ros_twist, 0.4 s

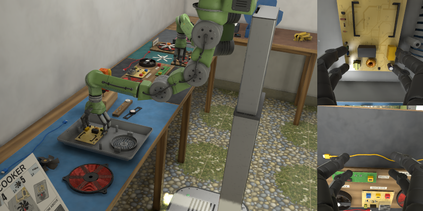R 388 -559 136, 0 0 -100, -7 100 0, 72, tips 18 -44 146, 18 44 147, -18 44 147, -18 -43 147. L 550 250 31, 0 1 -100, 100 0 0, 82, tips 19 50 147, 18 -49 147, -18 -49 147, -18 51 146. Base. Camera -178 1542 925, 28 -84 -46, -94 -34 6

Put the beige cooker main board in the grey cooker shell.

right_twist: {linear: {x: 0.000, y: 0.000, z: 0.000}, angular: {x: 0.00, y: 0.00, z: 0.00}}
right_gripper: {position: 0.073}
right_thumb: {thumb_x: 0.000, thumb_y: 0.000, thumb_z: 0.000}
right_index: {index_x: 0.000, index_y: 0.000, index_z: 0.000}
right_middle: {middle_x: 0.000, middle_y: 0.000, middle_z: 0.000}
right_ring: {ring_x: 0.000, ring_y: 0.000, ring_z: 0.000}
left_twist: {linear: {x: -0.001, y: 0.000, z: -0.001}, angular: {x: 0.00, y: 0.01, z: 0.00}}
left_gripper: {position: 0.086}
left_thumb: {thumb_x: 0.001, thumb_y: 0.034, thumb_z: 0.000}
left_index: {index_x: 0.000, index_y: -0.059, index_z: 0.005}
left_middle: {middle_x: 0.000, middle_y: -0.060, middle_z: 0.004}
left_ring: {ring_x: 0.000, ring_y: 0.068, ring_z: 0.005}
cmd_vel: {linear: {x: 0.000, y: 0.000}, angular: {z: 0.000}}
